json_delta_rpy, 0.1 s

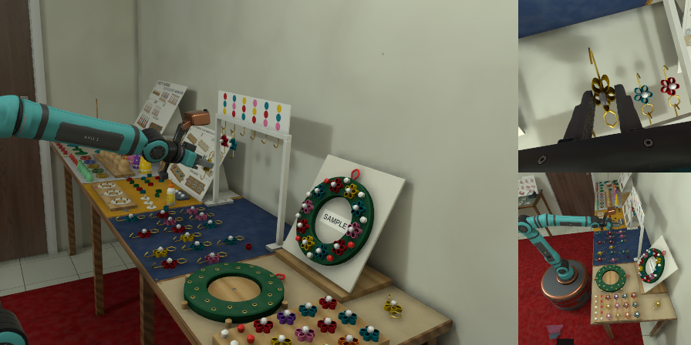R 715 104 242, 91 17 -38, -15 99 7, 26. Base. Camera 91 -1139 601, 54 80 -26, 84 -54 6

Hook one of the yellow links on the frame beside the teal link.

{"arm": {"position": {"x": 20.0, "y": 4.5, "z": 11.7}, "rotation": {"roll": -0.4, "pitch": -3.7, "yaw": -1.3}, "grip": 0.20}}
